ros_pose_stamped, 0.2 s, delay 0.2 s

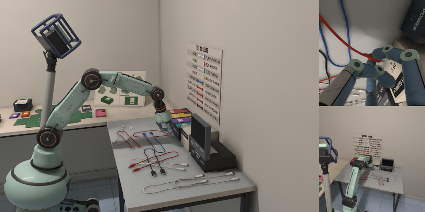R 605 -62 59, 22 -7 -97, 91 -34 23, 19, tips 0 28 100, 11 4 137, -12 5 138. Base. Camera 209 -1529 710, 22 93 -30, 97 -24 -2
pose: {position: {x: 0.6047, y: -0.0616, z: 0.0585}, orientation: {x: 0.815, y: 0.567, z: 0.073, w: 0.092}}
gripper: {position: 0.0193}
thumb: {thumb_x: 0.0000, thumb_y: 0.0283, thumb_z: 0.1001}
index: {index_x: 0.0108, index_y: 0.0036, index_z: 0.1374}
middle: {middle_x: -0.0122, middle_y: 0.0054, middle_z: 0.1375}
base: {forward: 0.0000, left: 0.0000, turn_left: 0.000}

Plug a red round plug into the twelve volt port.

pose: {position: {x: 0.6147, y: -0.1252, z: 0.0540}, orientation: {x: 0.707, y: 0.696, z: 0.088, w: 0.086}}
gripper: {position: 0.0046}
index: {index_x: 0.0057, index_y: 0.0030, index_z: 0.1348}
middle: {middle_x: -0.0061, middle_y: 0.0043, middle_z: 0.1347}
